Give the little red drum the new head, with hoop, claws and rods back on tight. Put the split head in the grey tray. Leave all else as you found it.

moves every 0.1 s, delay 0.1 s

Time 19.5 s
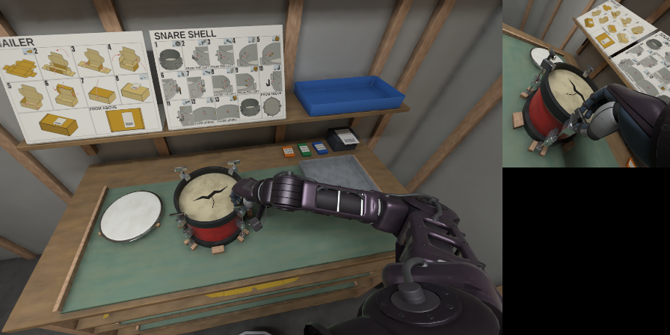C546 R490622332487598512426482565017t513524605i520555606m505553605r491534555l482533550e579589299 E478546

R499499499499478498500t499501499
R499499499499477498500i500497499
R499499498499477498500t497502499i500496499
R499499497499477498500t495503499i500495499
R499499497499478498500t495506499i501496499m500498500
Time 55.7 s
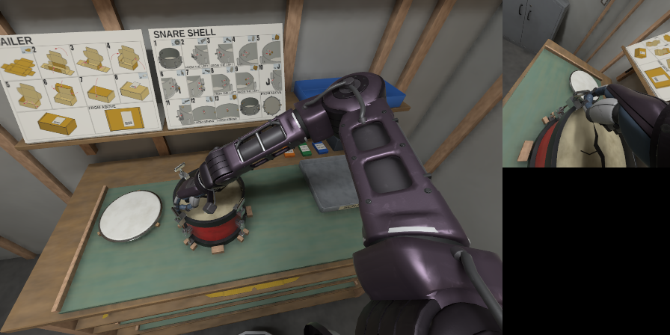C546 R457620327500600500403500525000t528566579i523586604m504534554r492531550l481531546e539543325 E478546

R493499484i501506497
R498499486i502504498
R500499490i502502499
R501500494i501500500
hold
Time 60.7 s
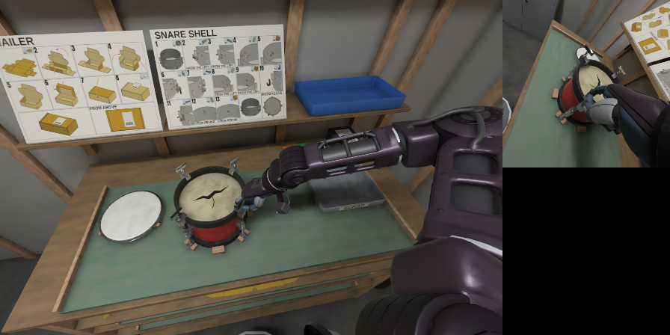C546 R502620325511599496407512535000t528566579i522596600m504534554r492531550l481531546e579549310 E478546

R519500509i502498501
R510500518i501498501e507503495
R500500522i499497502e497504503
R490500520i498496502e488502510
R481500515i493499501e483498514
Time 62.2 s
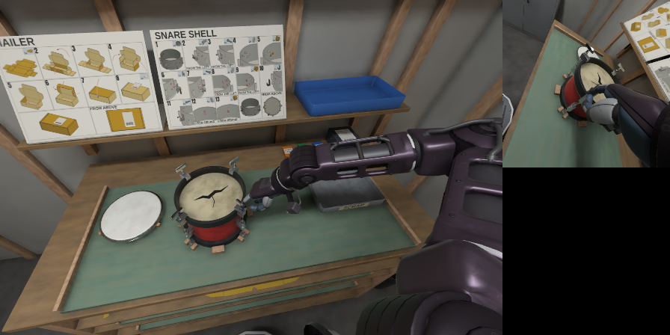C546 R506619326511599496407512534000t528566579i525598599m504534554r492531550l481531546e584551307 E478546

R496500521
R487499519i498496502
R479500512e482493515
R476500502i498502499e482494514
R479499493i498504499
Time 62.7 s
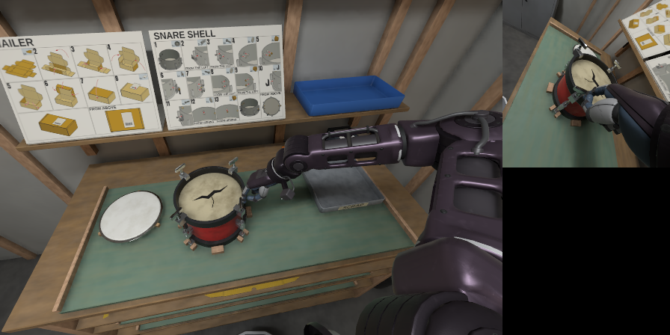C546 R502620334511599496407512534000t528566579i525584605m504534554r492531550l481531546e579550310 E478546

R484499487i499507498
R491498485i500506498
R497499486i502506498
R500499490i502506498
R501500495i502502499
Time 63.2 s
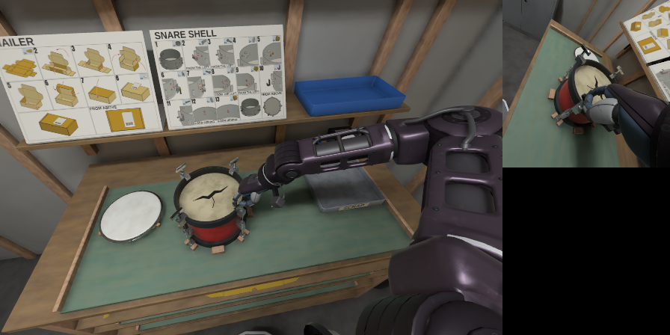C546 R498619329511599496407512535000t528566579i523592602m504534554r492531550l481531546e577550312 E478546

hold
R499500499i501498500
hold
hold
R499491501
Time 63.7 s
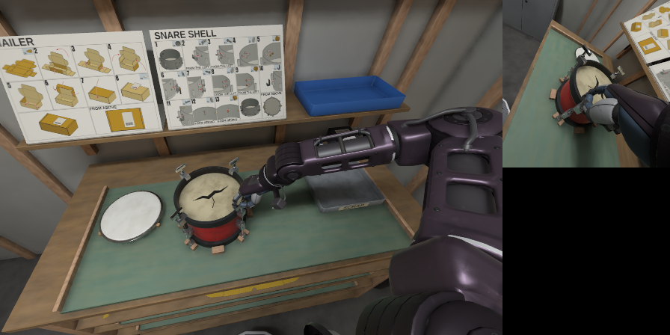C546 R499619328511599496407512535000t528566579i524592601m504534554r492531550l481531546e577550312 E478546

R498483503
R498476502
R499474500
R499482499
hold
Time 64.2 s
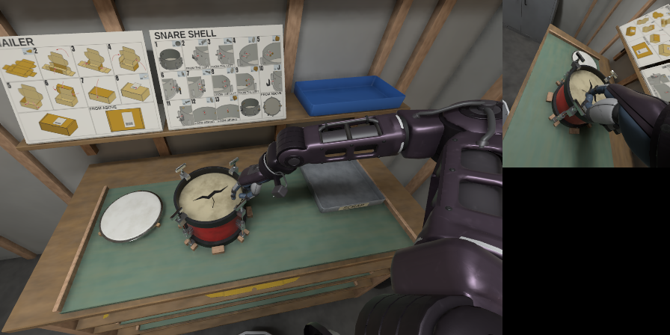C546 R498610329511599496407512535000t528566579i524592601m504534554r492531550l481531546e578547311 E478546

R499499499
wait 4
R499500500
hold
hold
hold
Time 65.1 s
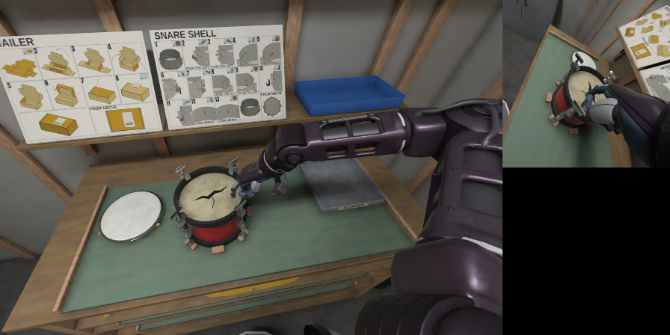C546 R498609329511599496407512535000t528566579i524592601m504534554r492531550l481531546e578546310 E478546

hold
Rt500494507i499500501m500499503
Rt497477520i498499502m500499519r500501501
Rt492448526i496497502m500522544r500500501l501500501
Rt489438518i496496502m501550546r500501504l501501502
Rt488446505m501550530l501501504
Rt491468498m501537509
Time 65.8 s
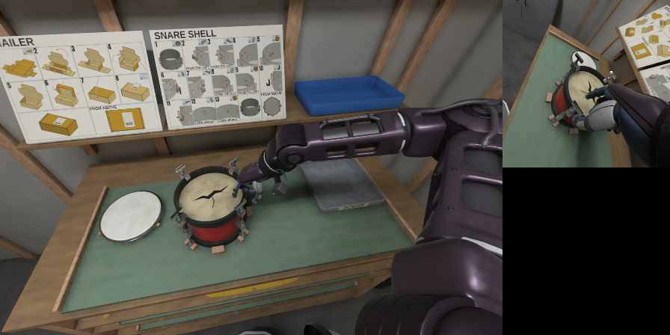C546 R498609329511599496407512535036t522522606i521590604m504551597r492532551l482531546e578546310 E478546

Rt495484497m500517500
Rr500501501
Rl500501501
R496501500501503501500t500512501i500486501m500489500r500501502
R491503501502509503500t500512501i500485501
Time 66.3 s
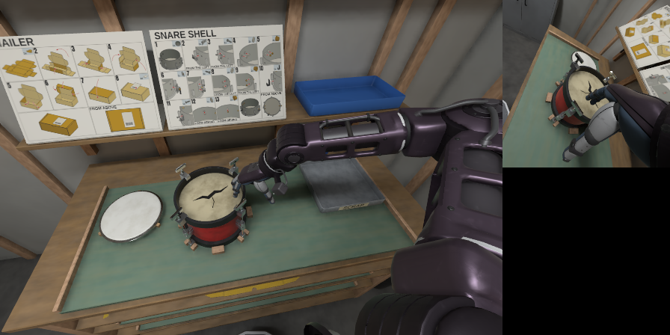C546 R498609329511599496407512535081t513489603i520589604m505589605r492533554l482532550e578546310 E478546

R485506502503516505500t500514501i500487500m500488500
R480508503504520506500t500511500i500489500m500488500
R481511503504519507500t500512500i500488500m500488500
R487515501503512505500t500512500i500488500m500488500
R494518500501506503500t500511500i500488500m500488500
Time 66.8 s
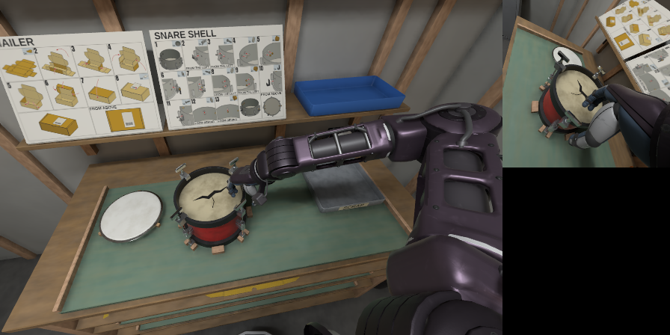C546 R491613331502600499418502557048t513508605i520568606m505570606r492534556l482533550e574550314 E478546

R498518500t500510500m500488500e496508503
R499513499t500510500i500495500m500494500
R499506499t500504500i500496500m500494500
Rt500502500i500499500m500499500
Rt500507498i500495499m500494498r500500499l500500499
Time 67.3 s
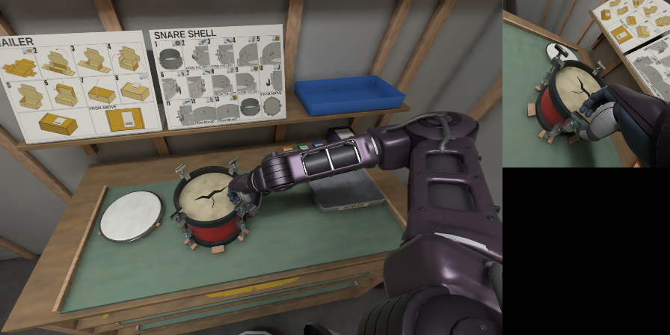C546 R490620331500600500421500562021t513523605i520555606m505556606r492534556l482533550e572554315 E478546

Rt500502500i500499500m500499500r499500500
Rr499500500
Rr500500501
hold
hold
hold
hold
Rr500500499
hold
Rl500500501
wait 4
Rt500506500i500494500m500494500
hold
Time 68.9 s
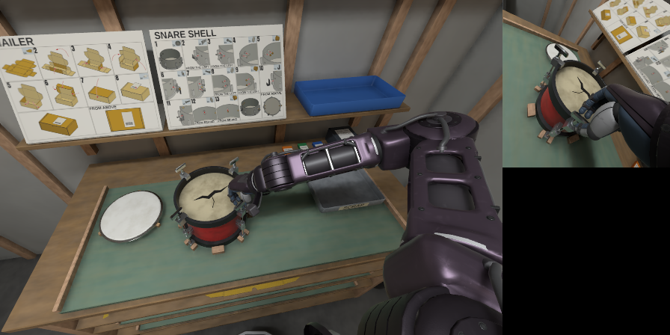C546 R490620331500600500421500562016t513525605i520553606m505554606r492534555l482533550e572554315 E478546

Rt500506500i500494500m500494500
Rt500506500i500494500m500494500
Rt500501499i500499499m500494499
Rt500506498i499497498m500498498l501500499
Rt501511496i499495498m500497497r500500498l501500498
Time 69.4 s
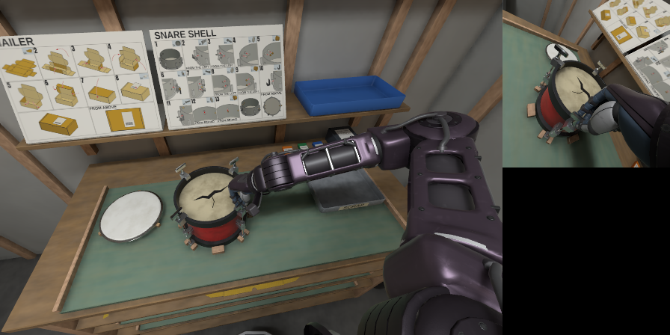C546 R490620332500600500421500562006t513529605i520547606m505546606r492534555l482533550e572554315 E478546

Rt501513496
Rt501511496i499495498m500496498r500500497l501500498
Rt501510497m500495498l500500498
Rr500500498
Rr500500498l500500498
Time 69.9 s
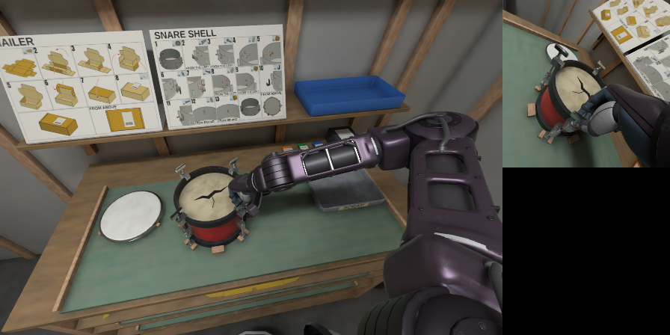C546 R490620331500600500421500562004t513531605i520547605m506547605r492533552l482533547e572554315 E478546

R499500499500497500500
R499499499500490500500r500500498l500501498
R500498499500483500500
R500498499500480499500r500501498l500501498
R499498499500479500500
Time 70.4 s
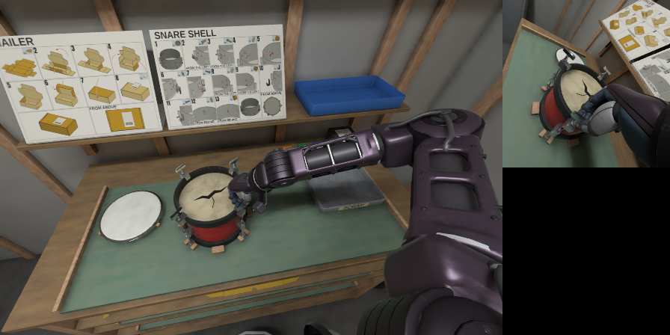C546 R490620331500600500412500548004t513531605i520547605m506547605r492533550l482534545e573552315 E478546

R499498499500479500500
R499498499501479500500e497494501
R499497499501479500500r500501499l500501499
R500498498501482501500
R501498498502488503500
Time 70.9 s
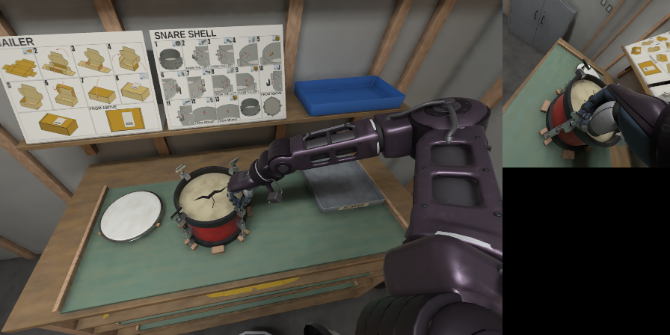C546 R490619332500600500401500514004t513531605i520547605m506547605r492535548l482535543e572548315 E478546

R502500497504494505500
R503500496505498506500t502510497r499501499
R502500496504500506500
R501500497
hold
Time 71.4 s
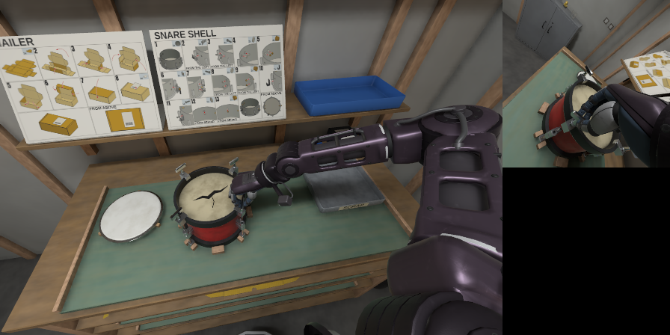C546 R491619331491599506401491506004t513531605i520547605m506547605r491536547l482535543e575550313 E478546

hold
Rt501508497i499496499m499496498
R499501499t500503499i500499499m500498499
Rt500499500i500501500m500501500
R499499499t500497500i500503500m500503500
R499487500t500495500i500505500m500505500
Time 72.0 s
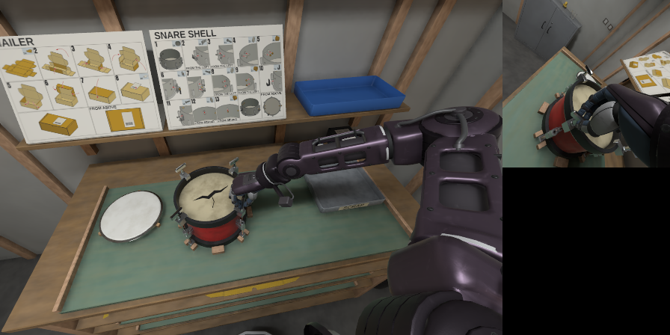C546 R491619331491599506401490506007t513529605i520548605m506548606r491536547l482535543e576550313 E478546

R498477504501502499500t500495500i500505500m500506500r500500501l500500502
R494480519502510498500t500497500m500504500r500498505l500498504
R490489537503519496500r500499504l501497504
R487496550503524495500r501498504l501498504
R487499554503526495500r500498503l500500502
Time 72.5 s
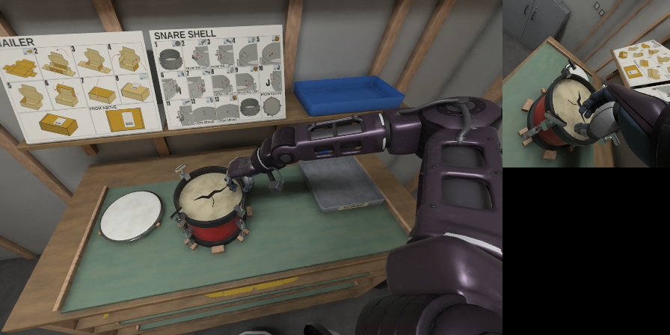C546 R488612342496599510403494523017t513525605i520554605m506554605r491534551l482533547e573547314 E478546

R487500556504527495500r500499503l500500502e465496517
R487500555504527495500e464499516
R488500549504524495500e464501514
R490502541504521496500r500501501l501500501
R494508527503514497500
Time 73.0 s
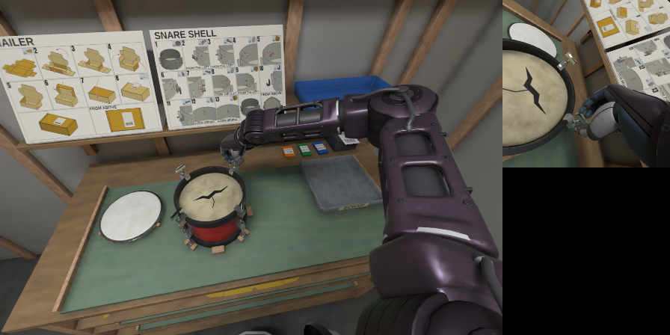C546 R483613368510599513421499562017t513525605i520554605m506554605r492533554l482533549e557546322 E478546

R496515515502508498500r500501501
R498517506r500500501
R500516501
R500510498
hold
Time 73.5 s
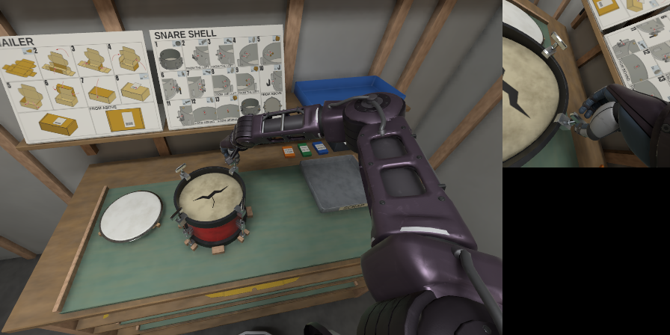C546 R482620375514598514428500570017t513525605i520554605m506554605r492534556l482533550e549551324 E478546

hold
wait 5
Rt500506500i500495500m500494500
hold
Rt500506500i500494500m500494500
Rt500506500i500494500m500494500
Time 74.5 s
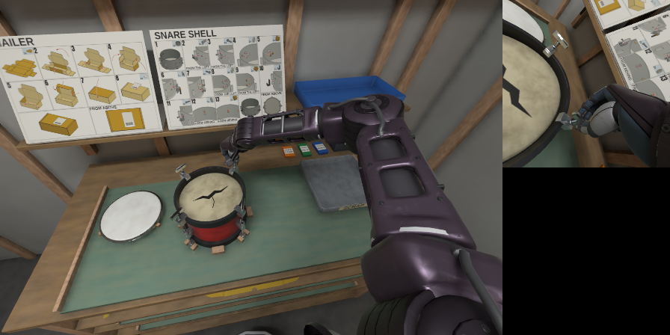C546 R482620375514598514428500569008t513529605i520550606m506549606r492534556l482533550e549551324 E478546

Rt500501500i500494500m500494500
Rt500504499i499498499m499498499
Rt500509496i499497498m499497497r500500499l500500499
Rt501513495i499497498m499496497r500500497l500500498
Rt501512496
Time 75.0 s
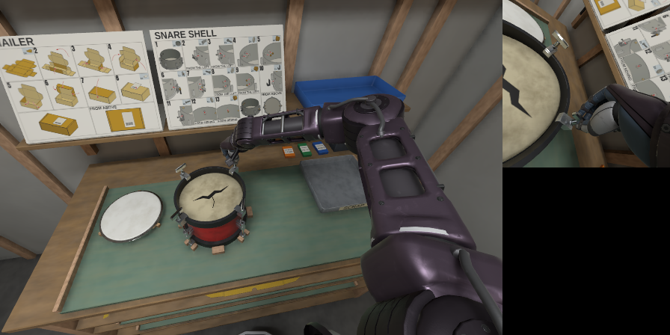C546 R482620375514598514428500569005t513530605i520547605m505547606r492534555l482533550e549551324 E478546

Rt501510497i499495498l501500498
Rr500500498l501500498
Rr500500498
R500499498500496500500
R500498498500489500500r500500498l500500498
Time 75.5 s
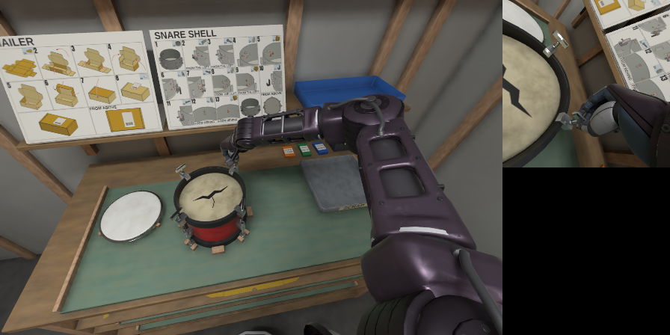C546 R482620374514598514428500569004t513531605i520547605m505547606r492533551l483533547e549551324 E478546

R500497498500483500500
R500497499500480500500
R500497499500479500500r500501498l500501498
R500498499500479500500
R500498498501479500500
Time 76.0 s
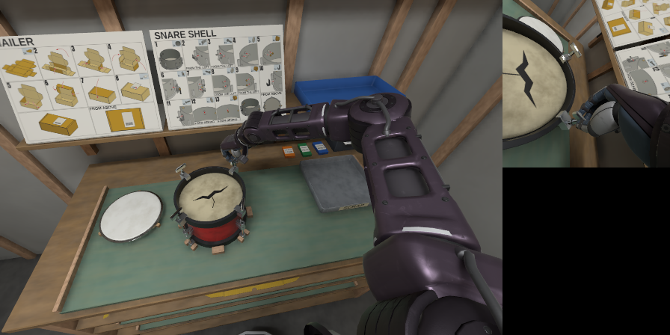C546 R482619375509598518410500544004t513531605i520547605m505547606r492534549l482534544e551551324 E478546

R500497498501478500500
R500498498499482501500r500501499l500501499
R501499500497489502500
R502499501495495503500
R502499502494498504500
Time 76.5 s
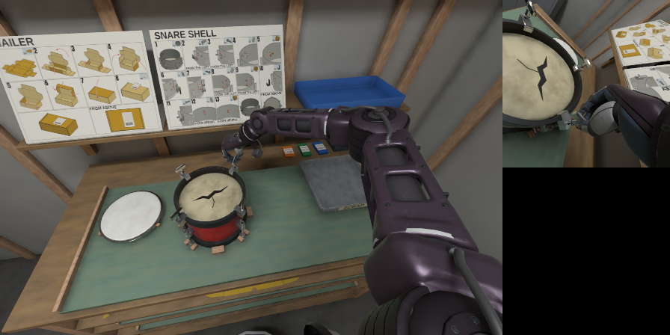C546 R483619375501599517401498517004t513531605i520547605m505547606r492535547l482535543e553556323 E478546

R501499501495499504500r499501499
R500499500497500503500
hold
hold
R500501498t500508498i499497499m500496498
Rt500503499i500499499m500499499
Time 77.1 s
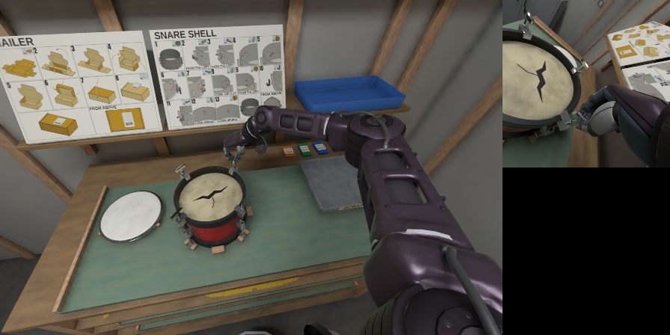C546 R483619375496599510401495516004t513531605i520547605m505547606r491536547l482535543e552560323 E478546

R499501499t500499500i500501500m500501500
R499498499t500497500i500503500m500503500
R498487498t500495500i500505500m500505500e499489502
R494477497501501499500t500495500i500505500m500506500r500499503l500499503e500481501
R477478494503506498500t500497500m500504500
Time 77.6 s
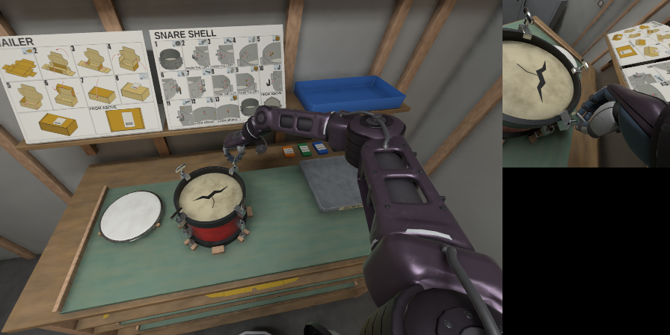C546 R483618375496599510401495516010t513528605i520550605m505550606r491536547l482535543e552558323 E478546

R458488490504511497500r500499506l500498505
R446495488505513496500l500499502
R442498487505514496500
R442499486505515497500r500500502l501500501
R444500487505515497500r500500502e440483496
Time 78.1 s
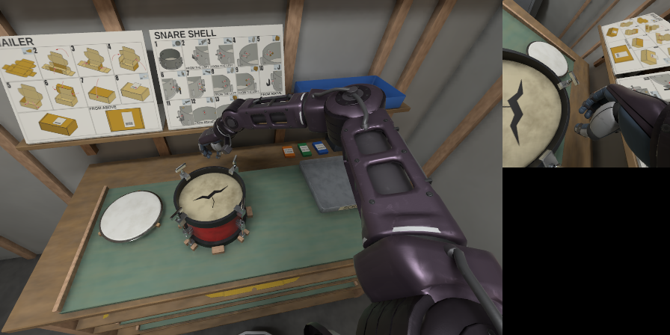C546 R464612372505598517406499533017t513525605i520554605m505554606r491534553l481533547e538547326 E478546

R450500488505514497500
R456501490505512497500l500500501
R470508493503508498500r500500501l500500501e471515495
R483515495501504499500l500500501e486525499
R494518498501502500500l500500501e496525501
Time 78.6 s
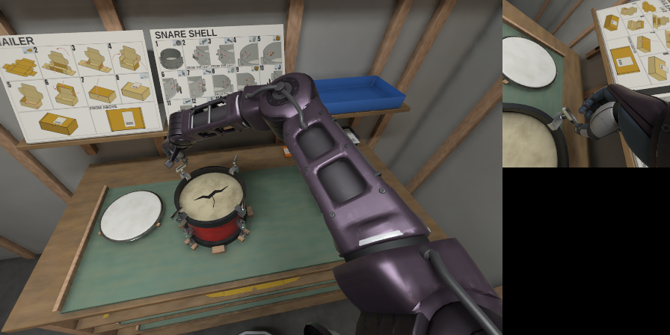C546 R441613367514596522414500552017t513524605i520554605m505554606r491534555l482533549e513544323 E478546

R499517499e499516500
R500510499
Rl501500501
hold
hold
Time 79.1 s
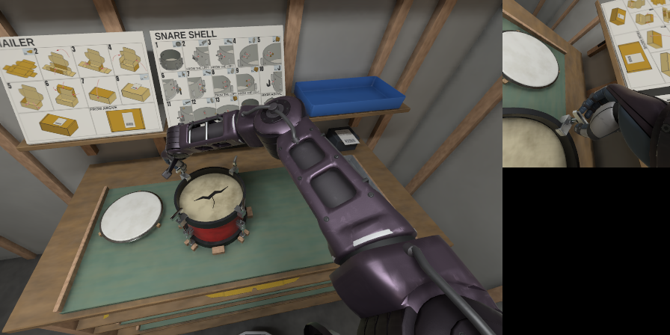C546 R439621367514596523415500553017t513524605i520554605m505554606r491534555l482533550e511552323 E478546

hold
Rt500506500i500495500m500494500
hold
Rt500506500i499495500m500494500
Rt500506500i499495500m500494500
Rt500503500m500494500
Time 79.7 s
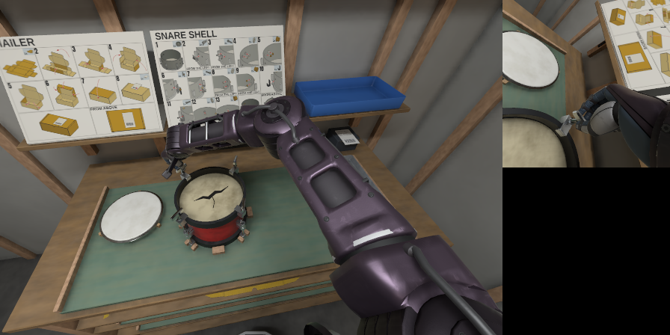C546 R439620367514596523415500553007t513530605i520549606m505548606r491534555l482533550e511552323 E478546

Rt500504498i500498499m500498498
Rt501509496i499497498m500497497r500500498l500500499
Rt501512496i499496498m499496497l500500498
Rr500500497
Rt501510497l501500498
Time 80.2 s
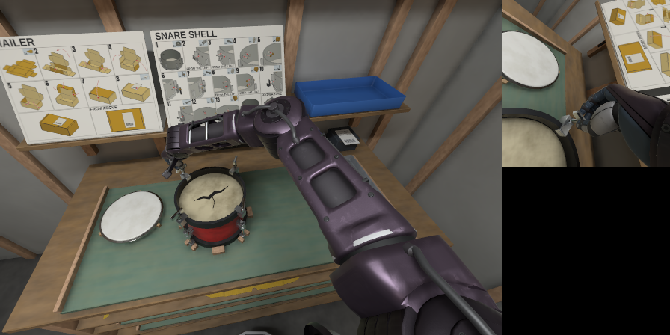C546 R439620367514596523415500553004t513531605i520548605m505547605r492534554l482533549e511552323 E478546

Rr500500498l501500498
Rr500500498
R500499498500496500500
R500499498500489500500r500500498l500500498
R500498498500484500500
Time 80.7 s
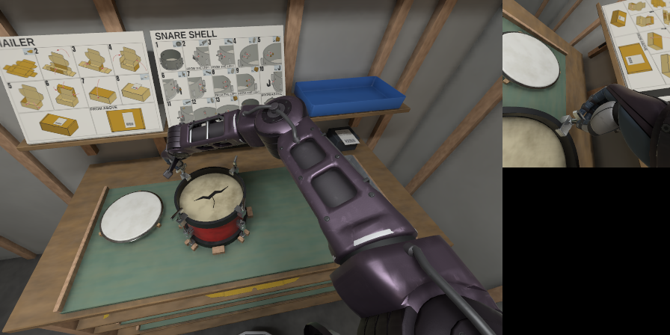C546 R439620367513596523413500550004t513531605i520548605m505547606r492534551l483533546e512552323 E478546

R501498499500481500500
R501498499500480500500r500501498l500501498
R500498498500480500500
R500498498500481500500
R500497498500480500500
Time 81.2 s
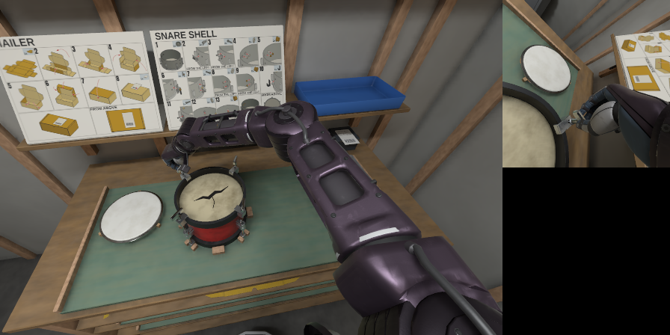C546 R439620367505596526402500519004t513531605i520548605m505547606r492535548l482534544e516555325 E478546

R500498500499484498500t500509497r500501499l500501499
R499499501498491496500
R496499500497496494500
R495500500496499494500
R496499500497500495500
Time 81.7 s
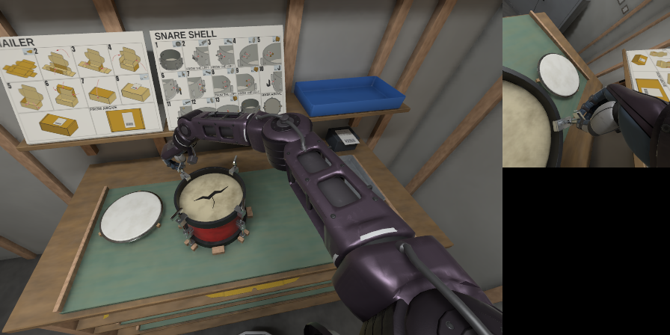C546 R439619367506597523400506500004t512531605i520548605m505547606r492536548l482535543e514560324 E478546

hold
hold
R501499499500500500500
hold
hold
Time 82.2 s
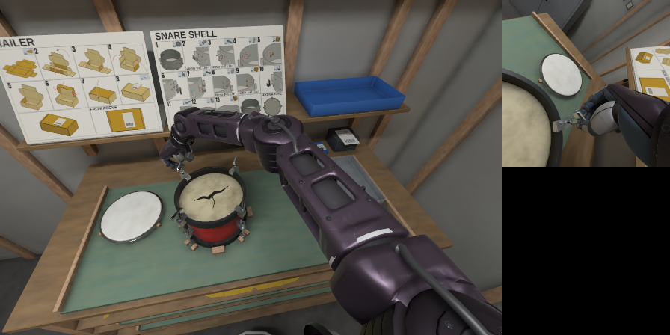C546 R438619368509597521400509500004t512531605i520548605m505547606r492536547l482535543e510560323 E478546

R499500498t501507498i500496499m500496498
R499501498t500502499i500499499m500499499
Rt500499500i500501500m500501500
R500498499t500497500i500504500m500503500
R500487497t500495500i500505500m500505500
